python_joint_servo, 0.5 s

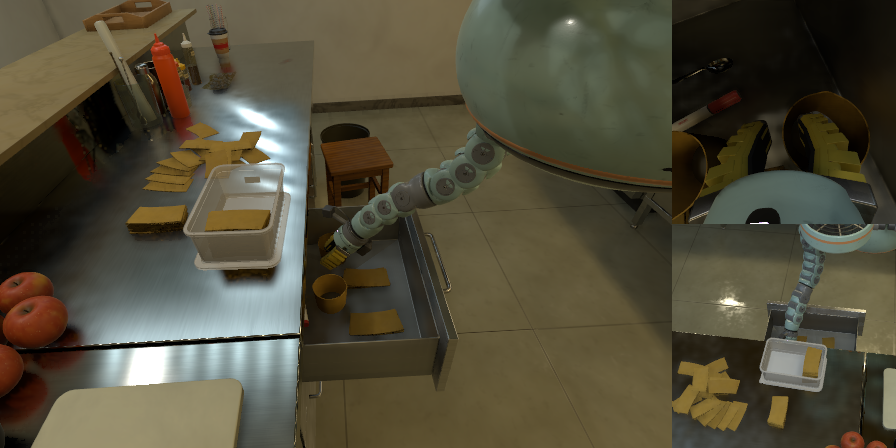R joints -57 0 -7 14 11 -6 145, 317 329 48, 13 64 -76, 98 -20 0, 32. Torso joints 690. Camera -386 303 725, 77 0 -63, -3 -100 -5
arm.servo_j([-1.003, -0.006, -0.115, 0.243, 0.186, -0.103, 2.529])
arm.gripper.move(0.032)
torso.move(0.690)

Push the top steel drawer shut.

arm.servo_j([-1.036, -0.124, -0.172, 0.434, 0.119, -0.238, 2.450])
arm.gripper.move(0.000)
